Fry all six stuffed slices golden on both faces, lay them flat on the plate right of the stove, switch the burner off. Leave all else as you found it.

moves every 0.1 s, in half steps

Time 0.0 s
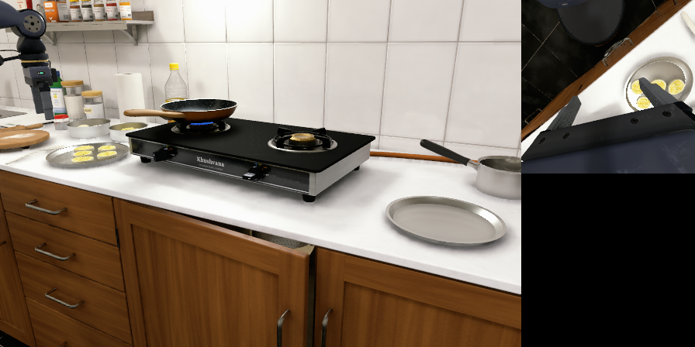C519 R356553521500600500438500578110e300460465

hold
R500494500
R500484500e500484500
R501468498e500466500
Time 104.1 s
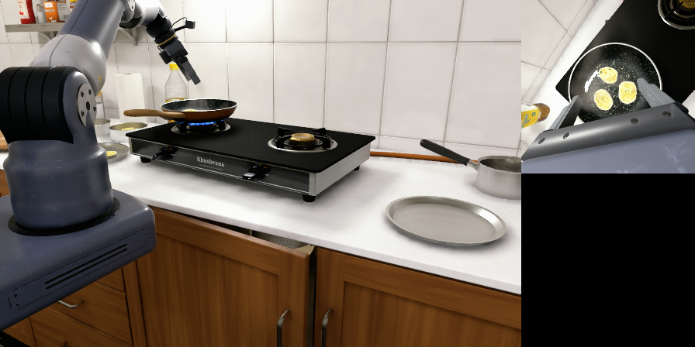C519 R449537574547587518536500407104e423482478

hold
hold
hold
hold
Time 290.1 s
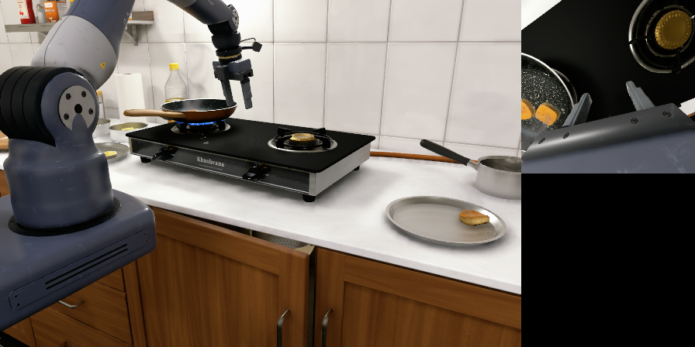C519 R484551539514598514572500430068e447460457

R403494571498482504500
R402502573496480503500
R406508570496482503500
R415512561498484504500
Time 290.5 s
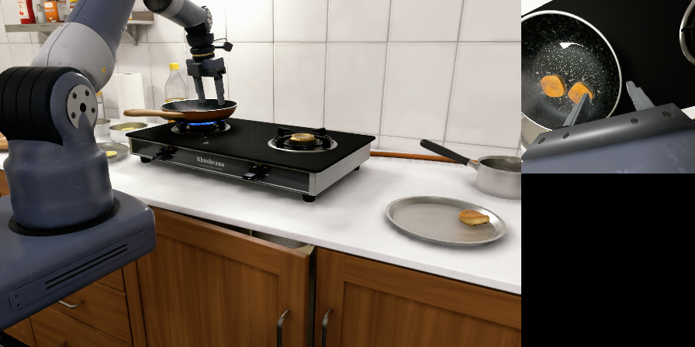C519 R462551556510599513581499441068e439469467

R430514551498486504500
R449512536498490504500
R468508522499494502500
R485502508
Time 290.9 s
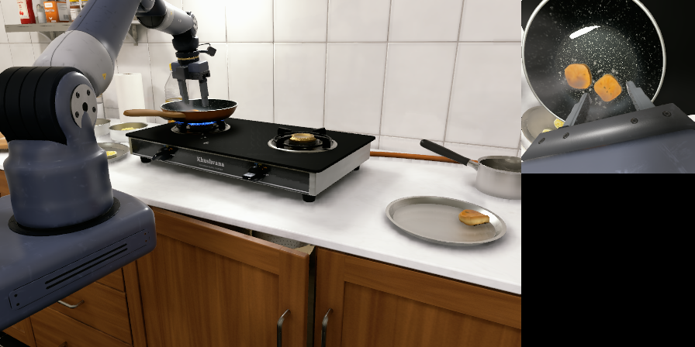C519 R450554564507599512585500448068e435477474

hold
hold
hold
hold
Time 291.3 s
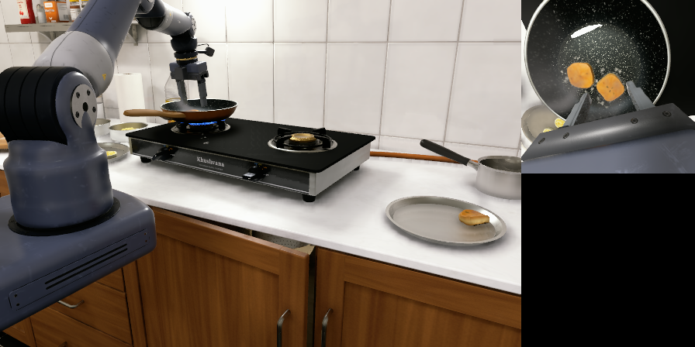C519 R449555565507599512585500448068e435478475

hold
R505498496
hold
hold
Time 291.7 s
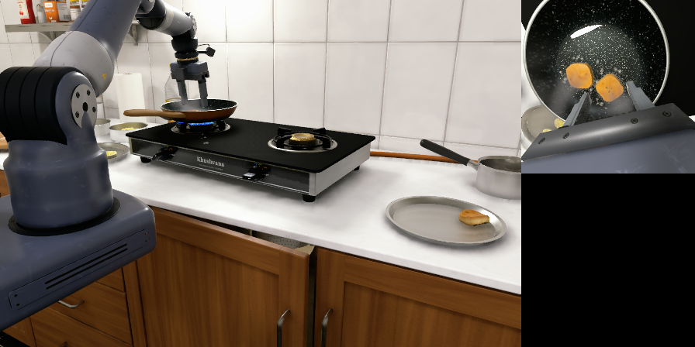C519 R450555565507599512585500448068e435478475

hold
R502504496
R502512496
R503524495
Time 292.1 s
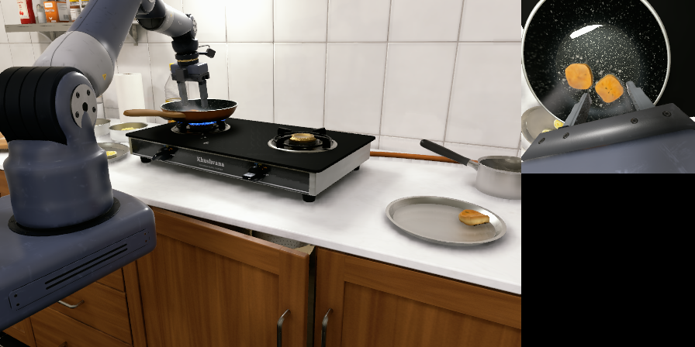C519 R450556565507599512585500448068e435478475

R500530496
R500532496
R500530496
R502522496
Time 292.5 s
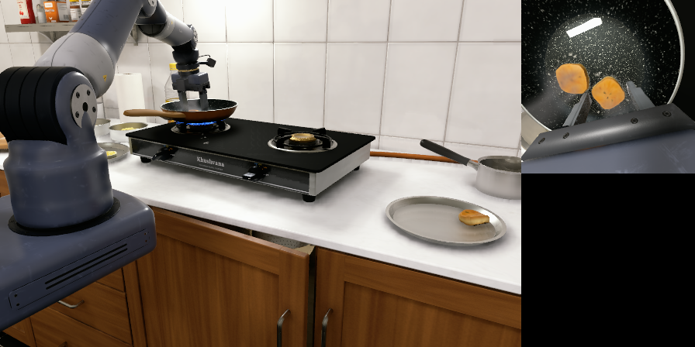C519 R450564564507599512585500448068e435480476

R501512498
R501506498
hold
R500498496
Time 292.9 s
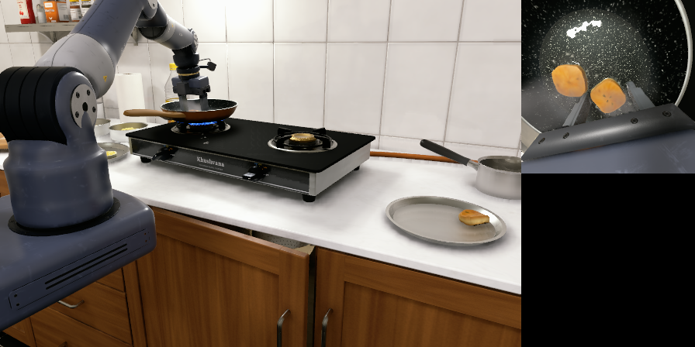C519 R450565564507599512585500448068e435481476

R500498496500500500468
hold
hold
hold
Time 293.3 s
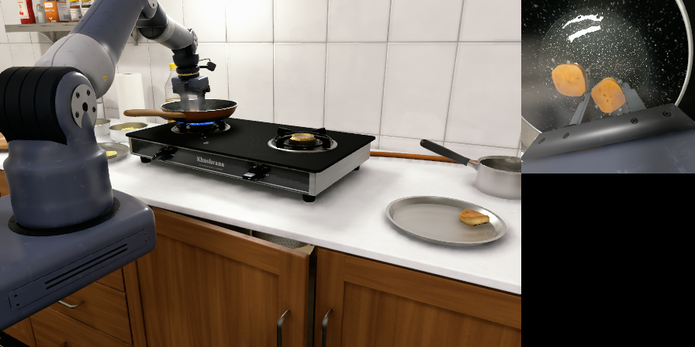C519 R450565564507599512585500448048e435481476

hold
hold
hold
hold
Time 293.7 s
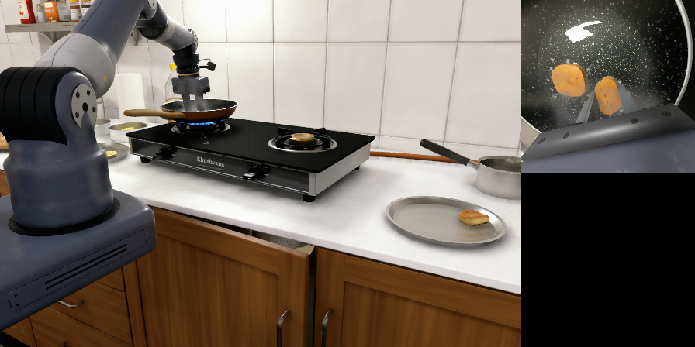C519 R450565564507599512585500448037e435481476

hold
hold
hold
R501494498
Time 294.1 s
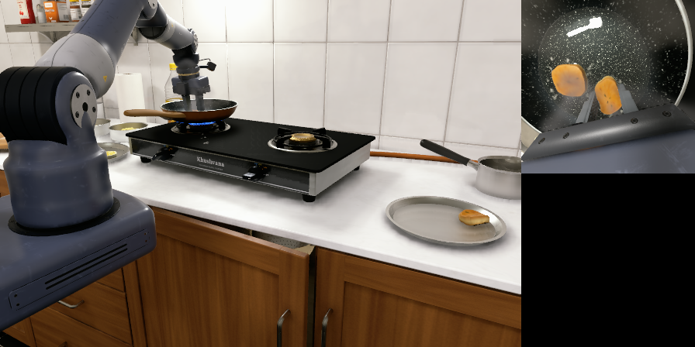C519 R450565564507599512585500448037e435481476

R501486498
R500472496
R501460494
R511448488502502501500
